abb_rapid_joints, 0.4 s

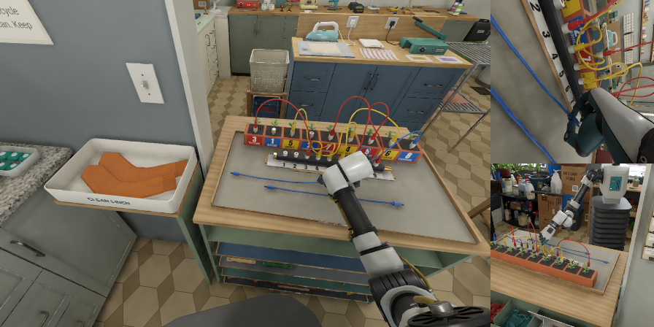R joints 11 30 91 -7 -73 6, 460 -531 47, -18 -52 -84, 96 -26 -5, 1, tips 18 35 106, 19 58 107, 7 45 62, -10 42 56, -22 42 51. Torso joints 381. Base. Head -13 45. Camera 79 -23 644, 68 -16 -72, -23 -97 0
MoveAbsJ [11.4,30.3,90.7,-6.8,-73.1,5.6], vmax, fine, tool0;
g_MoveTo 1.4;
Set_thumb [17.9,34.9,105.7];
Set_index [19.0,57.8,107.5];
Set_middle [6.8,44.9,62.5];
Set_ring [-9.8,41.9,56.4];
Set_little [-21.8,42.0,51.0];
Set_torso [380.8];
Set_base [0.0,0.0,0.0];
Set_head [-13.0,45.0];

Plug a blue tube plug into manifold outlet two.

MoveAbsJ [12.4,29.9,94.6,-7.4,-75.5,14.4], vmax, fine, tool0;
g_MoveTo 0.0;
Set_thumb [18.4,43.7,101.4];
Set_index [20.4,48.9,102.4];
Set_middle [6.8,45.0,62.4];
Set_ring [-10.6,42.6,55.7];
Set_little [-21.5,41.6,51.6];
Set_head [-13.1,45.0];
